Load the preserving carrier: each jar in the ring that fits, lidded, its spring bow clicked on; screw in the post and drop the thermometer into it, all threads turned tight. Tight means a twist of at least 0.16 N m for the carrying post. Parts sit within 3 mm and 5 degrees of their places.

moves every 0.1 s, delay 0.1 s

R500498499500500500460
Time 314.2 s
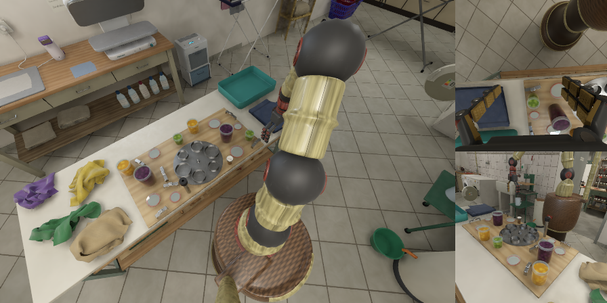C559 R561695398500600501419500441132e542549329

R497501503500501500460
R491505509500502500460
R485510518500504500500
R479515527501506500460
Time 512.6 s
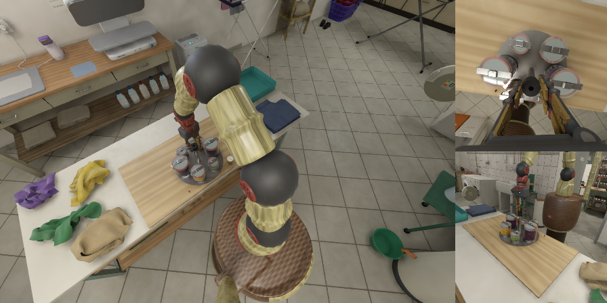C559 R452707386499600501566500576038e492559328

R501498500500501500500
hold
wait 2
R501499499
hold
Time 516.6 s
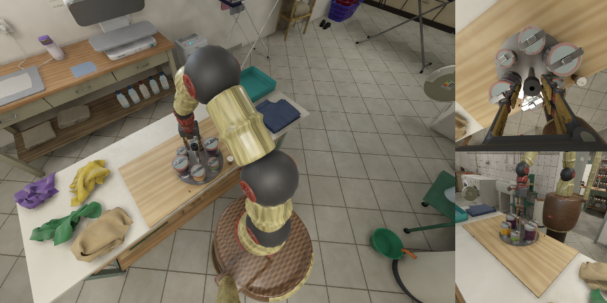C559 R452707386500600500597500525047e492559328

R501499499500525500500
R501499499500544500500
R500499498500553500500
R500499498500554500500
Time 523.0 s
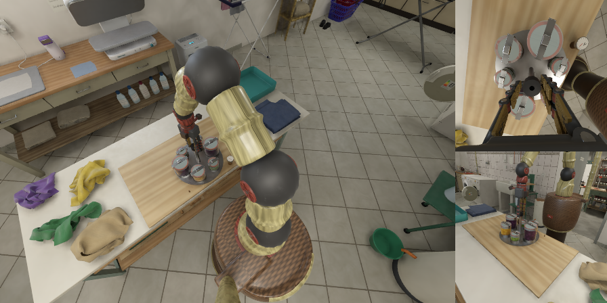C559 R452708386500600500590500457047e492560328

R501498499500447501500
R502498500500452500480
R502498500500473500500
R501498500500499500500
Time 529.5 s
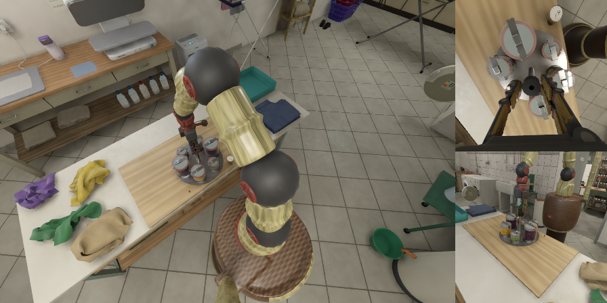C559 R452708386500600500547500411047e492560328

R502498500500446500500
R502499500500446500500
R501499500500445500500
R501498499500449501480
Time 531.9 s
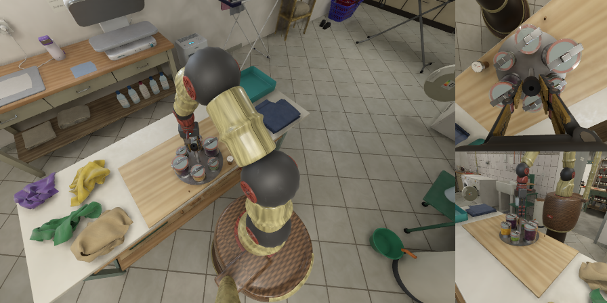C559 R452708386500600500400500499037e491560328

R499498500500553500500
R499498500501553501500
R499498500501553501500
R499498500501552500500
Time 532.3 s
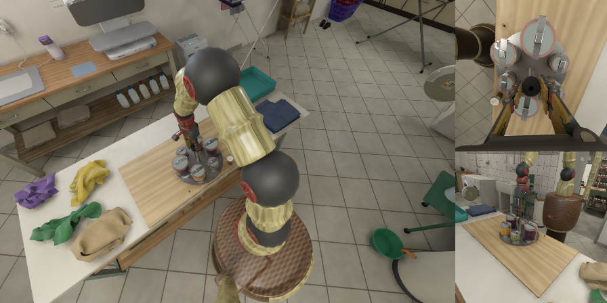C559 R452708386500600500430500571037e491560328

R500498500501553500500
R500498500500550500500
R502498500500533501500
R503498500
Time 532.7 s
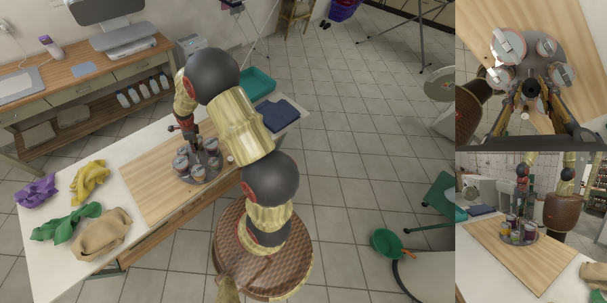C559 R452708386500600500493500600038e492560328

R503498500500504500500
hold
hold
R502498500500516500500
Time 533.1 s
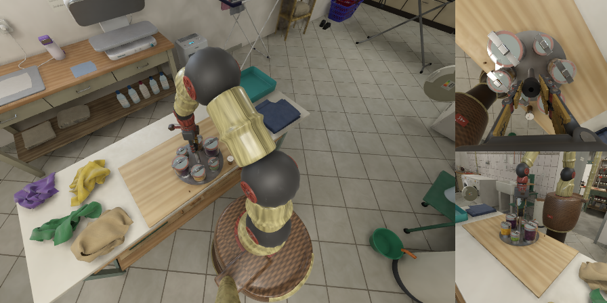C559 R452708386500600501498499600038e492560328

R502498500500528500500
R501498499500521500500
R500498500500508500500
R501498500500502500500
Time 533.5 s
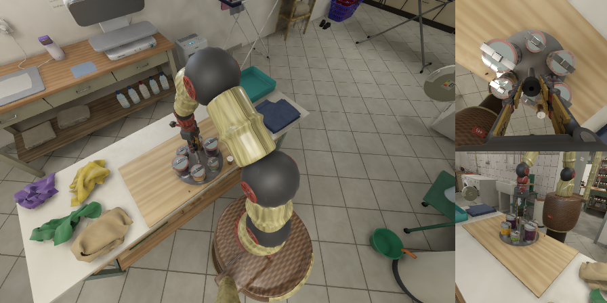C559 R452708386500600500524500597037e492560328

hold
R501498500500501500511
hold
hold
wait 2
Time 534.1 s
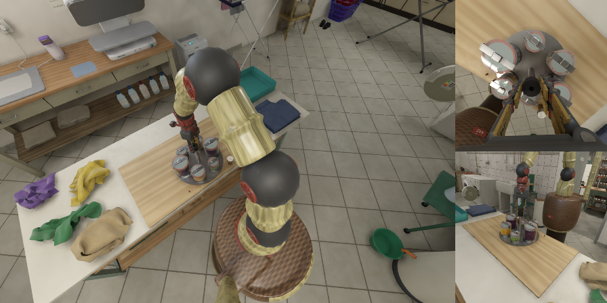C559 R452708386500600500525500597037e492560328

hold
hold
hold
R501497499
R501488499
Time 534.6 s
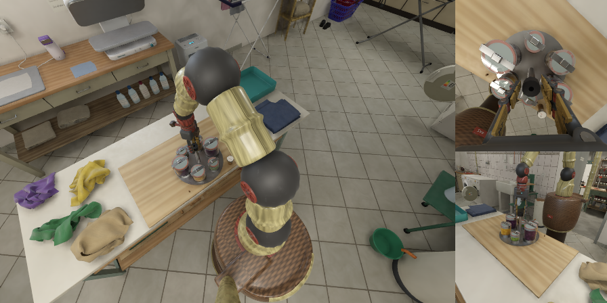C559 R452708386500600500525500597049e492560328

R503478500
R507474499500499500500
R512477499500499500512
R523487498500499500500
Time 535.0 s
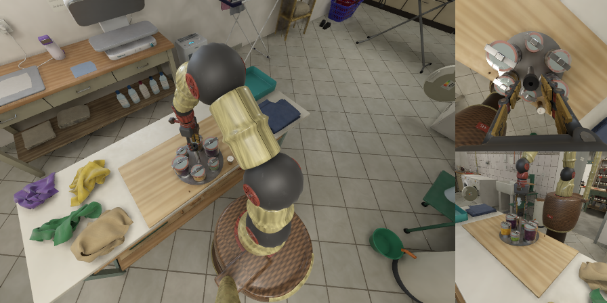C559 R453701386500600501524499597048e495556324

R534498499500498500500
R542510498500498500500
R546518498500498500500
R546521497500497500500
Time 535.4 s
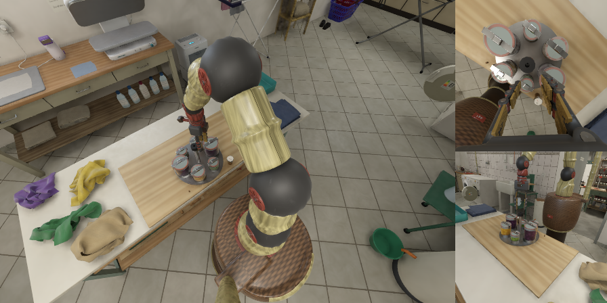C558 R469701385499600501522499598053e503554324

R546523496500497500500
R544525497500498499500
R541528497500498499500
R536532497500498499500
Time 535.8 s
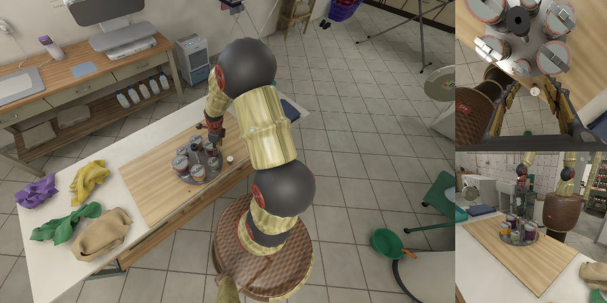C558 R485710384499600500519500598060e508556327

R532534497501498499500
R525528498
R518520498501499500500
R509509498
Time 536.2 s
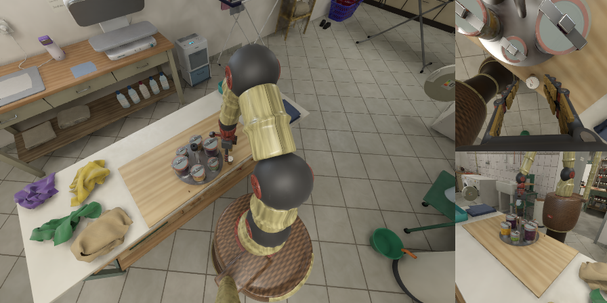C559 R500726383499600501516500599060e513564337

R503502498
R500498499500500499500
hold
hold
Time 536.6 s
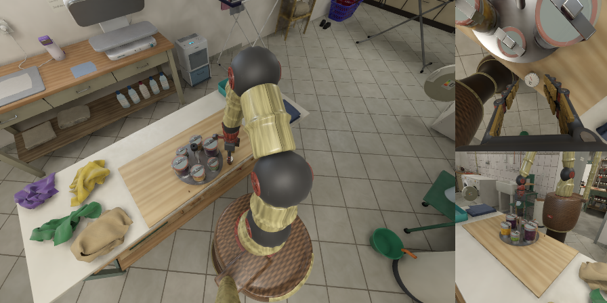C559 R502728383500600500515500599060e513565337

hold
R500498499
hold
R499498499
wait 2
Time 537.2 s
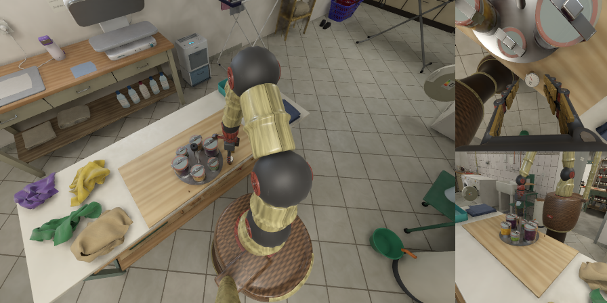C559 R501727383500600500515500599060e512565337

hold
R501505500
R502511501
R502515500
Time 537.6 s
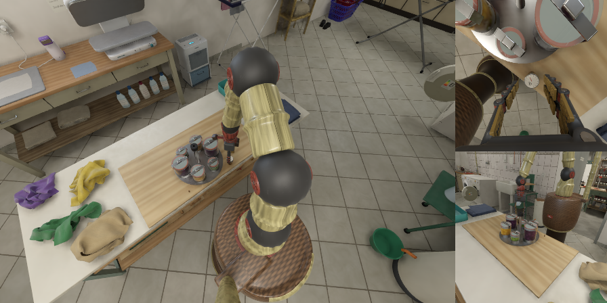C558 R502730384500600500515500599060e512567340

R501514500
R500511499
R500507498501500500469
R500503498
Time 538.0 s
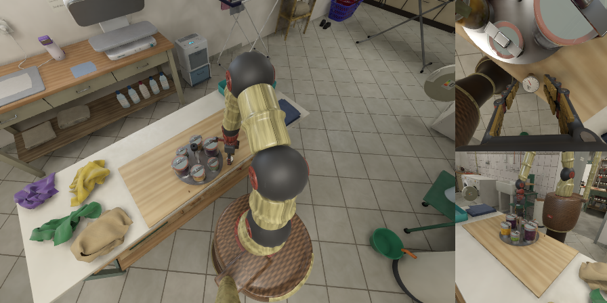C559 R502735383500600500515500599060e512570342

hold
R500499500
hold
hold
hold
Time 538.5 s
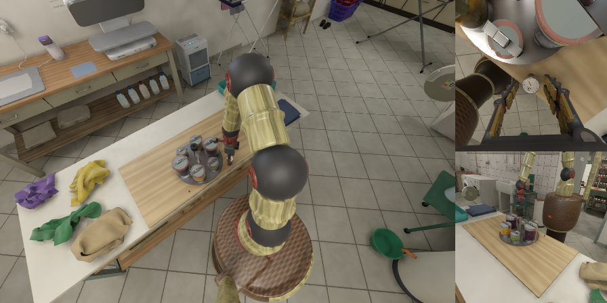C559 R502736384500600501515499599060e511571343

hold
hold
hold
hold
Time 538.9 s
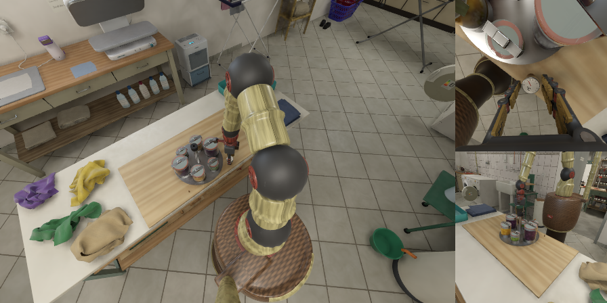C559 R502736384500600501515499599046e511571343

hold
R500487499
R500475499
R500461499
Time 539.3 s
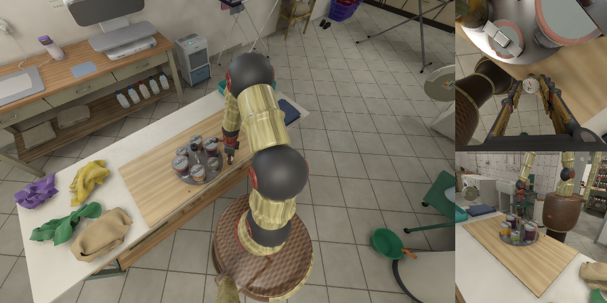C559 R502735383500600501515499599040e512570341

R498453498
R489453499
R479458500
R470461501
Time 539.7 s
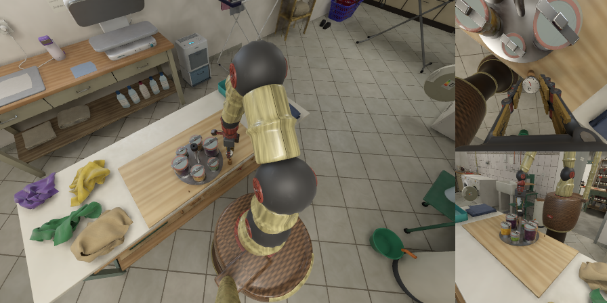C558 R500717384500600502515498599040e513558331

R463462501
R461463500
R460463500
R460463501
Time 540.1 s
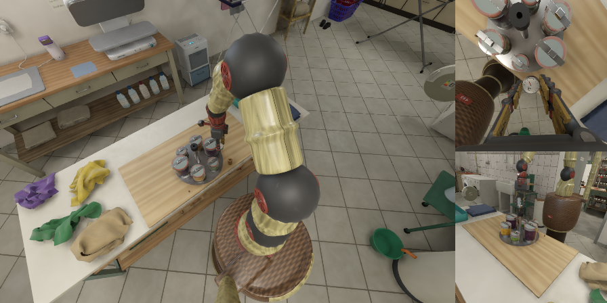C559 R485701384501600501515499599040e510551321

R460464501
R460468501
R460474501
R463486501
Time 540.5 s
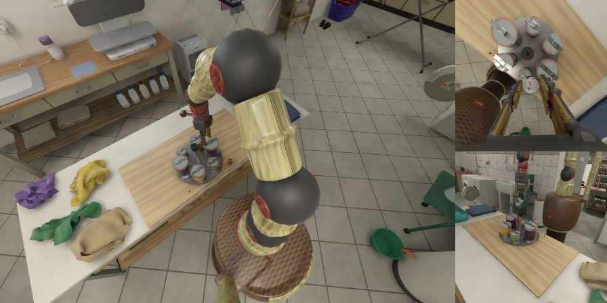C558 R468686385500600501515499599040e505547316

R468497501
R478508501
R488513500
R497510499
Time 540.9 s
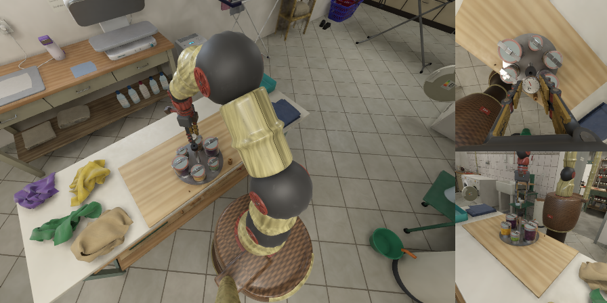C558 R454684386501600501515499599040e499549318

hold
hold
hold
hold
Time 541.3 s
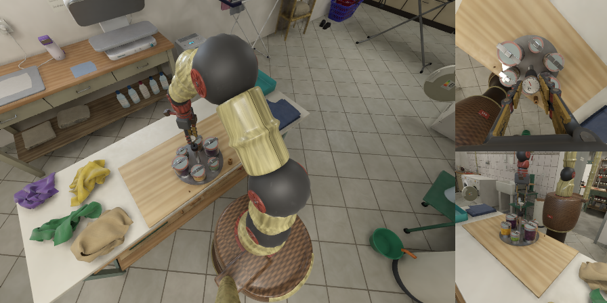C559 R452687386500600501515499599040e498550319

hold
hold
R502499500
hold
